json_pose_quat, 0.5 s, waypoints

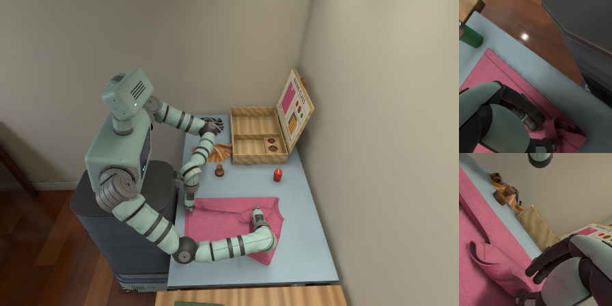R 573 -143 33, 8 46 -89, -6 89 45, 21, tips 12 23 105, 18 56 105, 3 56 105. L 281 -60 29, 3 42 -91, 7 90 42, 20, tips 13 -23 104, 17 -56 105, 3 -56 105. Base. Camera 421 -772 1042, 3 72 -70, 100 -2 2
{"right": {"position": [0.573, -0.143, 0.033], "rotation": [0.048, -0.020, 0.971, 0.234], "gripper": 0.021, "thumb": [0.012, 0.023, 0.105], "index": [0.018, 0.056, 0.105], "middle": [0.003, 0.056, 0.105]}, "left": {"position": [0.281, -0.060, 0.029], "rotation": [0.007, 0.036, 0.976, 0.216], "gripper": 0.020, "thumb": [0.013, -0.023, 0.104], "index": [0.017, -0.056, 0.105], "middle": [0.003, -0.056, 0.105]}, "base": [0.000, 0.000, 0.000]}

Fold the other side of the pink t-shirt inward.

{"right": {"position": [0.572, -0.158, 0.035], "rotation": [0.048, -0.021, 0.971, 0.232], "gripper": 0.026, "thumb": [0.012, 0.021, 0.105], "index": [0.018, 0.058, 0.105], "middle": [0.003, 0.059, 0.105]}, "left": {"position": [0.281, -0.075, 0.033], "gripper": 0.026, "thumb": [0.013, -0.020, 0.104], "index": [0.018, -0.058, 0.105], "middle": [0.003, -0.058, 0.105]}, "base": [0.000, 0.000, 0.001]}
